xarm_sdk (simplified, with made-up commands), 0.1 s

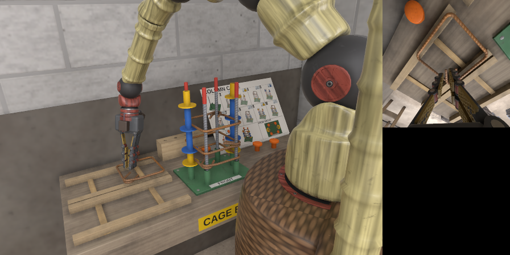R 695 -50 73, -2 20 -98, -94 -34 -5, 15. Base. Camera -25 481 518, 58 -74 -35, -80 -60 -5
arm.set_servo_cartesian([695.1, -50.4, 72.6, -177.0, 11.2, -69.7])
arm.set_gripper_position(97)
base.move(0.0, 0.0, 0.0)

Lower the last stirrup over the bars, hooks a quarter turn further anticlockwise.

arm.set_servo_cartesian([695.4, -48.5, 63.0, -177.0, 11.2, -69.6])
base.move(-0.1, -0.2, 0.0)
